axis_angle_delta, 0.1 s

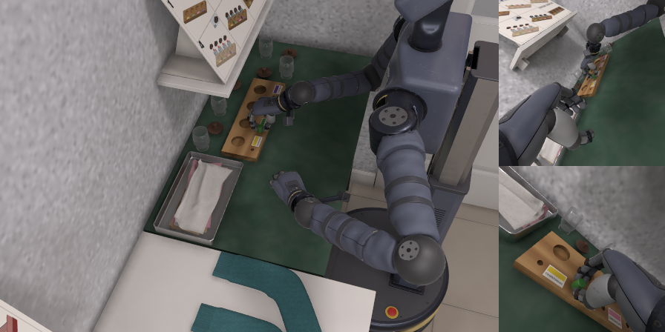R 493 -30 45, 17 -1 -99, 98 9 17, 11, tips 15 33 124, 23 59 125, 6 58 125, -10 43 56, -22 42 51. L 299 269 157, 21 -27 -94, -57 74 -35, 40, tips 15 -19 124, 21 -74 125, 4 -74 126, -13 -75 122, -28 -77 110. Base. Camera 67 1087 1372, 24 -57 -79, -94 -33 -5

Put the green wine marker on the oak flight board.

right position: 0.0 0.0 -0.2; gripper: 0.0; thumb: 0.1 1.6 -0.5; index: -0.1 -0.6 -0.2; middle: 0.0 -0.9 -0.4; ring: 0.0 0.0 0.0; little: 0.0 0.0 0.1
left gripper: 4.0; thumb: 0.0 -0.1 0.0; middle: 0.0 0.0 0.0; little: 0.0 0.0 0.0
